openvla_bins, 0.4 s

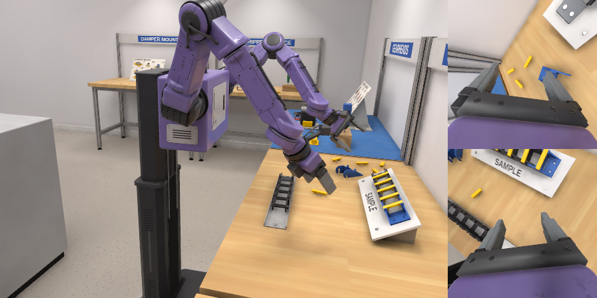R 265 92 980, 56 65 51, 45 28 -85, 75. L 531 -39 1437, 77 62 14, -62 78 -8, 94. Base. Camera 537, 2 -95 -30

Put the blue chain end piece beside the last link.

128 128 128 128 128 128 203 128 132 118 45 32 104 255 128 128 128
